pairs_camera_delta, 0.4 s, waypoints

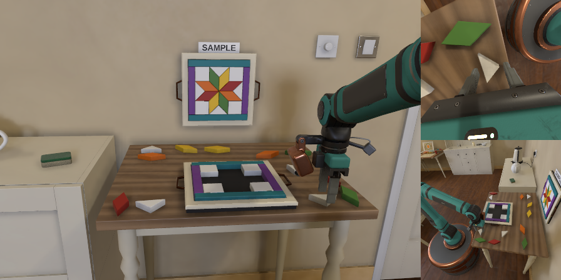R 310 141 835, -2 95 31, 0 31 -95, 54. Base. Camera 424, 1 -95 -31

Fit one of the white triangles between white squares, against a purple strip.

position x=+0 y=+7 z=+2 rotation rx=+0.4 ry=+0.0 rz=+0.0 grip=-40 | base forward=+0 left=+0 turn_left=+0.0
